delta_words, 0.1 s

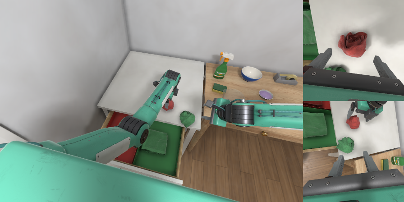R 261 577 384, -24 78 58, 21 -54 82, 50. L 115 733 581, 3 100 8, 35 -8 93, 110. Base. Head 14 52. Camera 1575, 0 79 61, 100 0 0

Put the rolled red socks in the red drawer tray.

R right 0 L left 1 down 3 tipaway 0 open 1 B500500500
